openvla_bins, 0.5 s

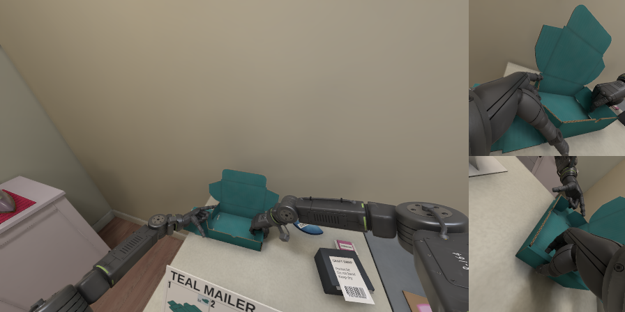R 101 319 629, 9 84 53, -94 -10 31, 15, tips 12 21 106, 12 60 104, 5 39 54, -8 36 47, -18 34 43. L -99 274 659, 91 41 2, -23 55 -80, 81, tips 10 26 96, 22 -107 95, 5 -40 65, -9 -34 56, -18 -33 50. Base. Camera 1450, 0 -83 -56

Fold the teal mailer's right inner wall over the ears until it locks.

128 128 128 128 128 128 3 128 128 128 128 128 128 128 128 128 128 128 128 128 128 128 128 128 128 128 128 128 255 128 128 128 126 132 130 128 128 128 128 128 128 128 128 128 128 128 128
